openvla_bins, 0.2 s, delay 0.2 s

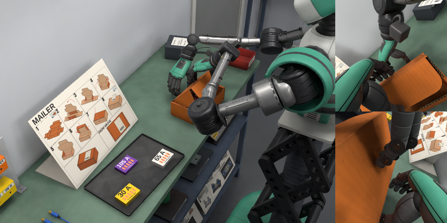R 69 -95 1816, 10 80 60, -66 50 -56, 59, tips 15 10 124, 21 84 125, 4 84 125, -13 85 122, -27 87 109. L 146 -121 1702, -1 76 65, 81 39 -43, 70, tips 15 -3 125, 21 -88 125, 4 -88 125, -12 -89 122, -27 -90 109. Base. Camera 2043, -1 -76 -65

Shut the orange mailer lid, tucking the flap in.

128 128 128 128 128 128 158 128 128 128 128 128 128 128 128 128 128 128 128 128 128 128 128 136 137 128 128 128 176 128 128 128 128 128 128 128 128 128 128 128 128 128 128 128 128 128 128
